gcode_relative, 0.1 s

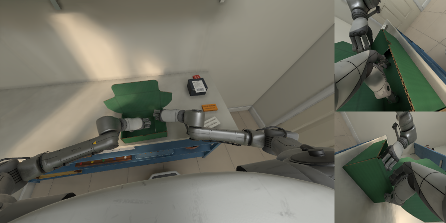R 498 -31 872, 64 24 -73, -3 96 28, 28, tips 15 29 133, 23 69 133, 6 76 133, -11 84 131. L 464 111 817, 35 -1 -94, -10 99 -5, 92, tips 10 5 133, 23 -104 135, 7 -104 135, -11 -105 131. Base. Head -8 56. Camera 121 -11 1479, 55 -8 -83, -14 -99 0

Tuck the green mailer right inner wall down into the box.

T1 G91 G1 X0.2 Y0.4 Z-4.1 A-0.4 B0.1 C-0.1 S7.6
T1 M100 (thumb) 0.3 3.8 -1.0
T1 M100 (index) -0.2 -1.3 -0.4
T1 M100 (middle) 0.0 -1.5 0.2
T1 M100 (ring) 0.0 -3.5 0.0
T2 G91 G1 X0.0 Y0.0 Z0.0 A0.0 B0.0 C0.0 S89.4
